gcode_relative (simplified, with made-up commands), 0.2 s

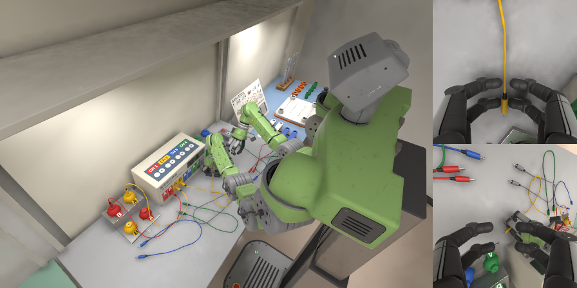R 456 -227 117, 0 52 -86, 3 86 52, 33, tips 19 -25 131, 18 24 130, -18 24 130, -18 -24 130. L 511 -127 -3, 0 0 -100, 88 47 0, 10, tips 18 14 131, 18 -12 130, -18 -13 131, -18 13 131. Base. Camera 59 535 977, 41 -61 -68, -82 -58 3

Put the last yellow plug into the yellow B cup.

T1 G91 G1 X0.0 Y0.0 Z0.0 A0.0 B0.0 C0.0 S32.5
T2 G91 G1 X0.0 Y0.0 Z0.0 A0.0 B0.0 C0.0 S2.4
T2 M100 (thumb) 0.0 -2.3 -0.2
T2 M100 (index) 0.0 2.8 -0.3
T2 M100 (middle) 0.0 -2.8 0.8
T2 M100 (ring) 0.0 0.5 -0.1
